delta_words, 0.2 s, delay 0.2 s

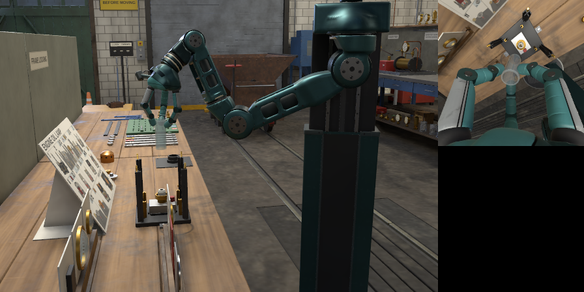R -170 222 1237, -14 99 -6, 84 15 51, 27, tips 0 -21 152, 18 10 152, -20 11 152. Base. Camera 517, 0 23 97, 100 1 0

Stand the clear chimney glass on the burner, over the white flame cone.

R left 5 down 66 away 13 tipnear 1 cw 1 close 15t500509496i488493494m511490494 B500500500
